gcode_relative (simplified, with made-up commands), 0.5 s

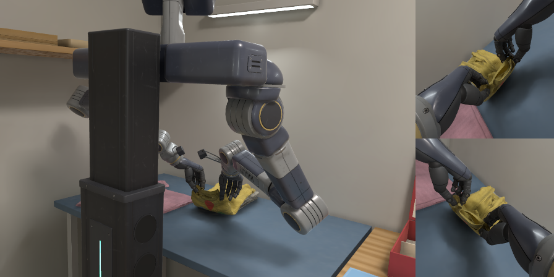R 404 95 81, 1 20 -98, 91 41 9, 2, tips 17 43 122, 21 60 126, 4 60 125, -13 54 121, -28 56 109. L 392 208 81, 4 -19 -98, -94 32 -10, 0, tips 18 -47 121, 23 -61 126, 4 -60 125, -12 -54 122, -28 -55 109. Base. Camera -599 -613 484, 78 61 -16, 62 -78 4

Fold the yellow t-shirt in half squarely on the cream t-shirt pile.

T1 G91 G1 X31.8 Y0.8 Z15.6 A-0.4 B1.4 C0.1 S0.0
T2 G91 G1 X32.3 Y0.5 Z15.5 A0.4 B1.3 C-0.6 S0.0
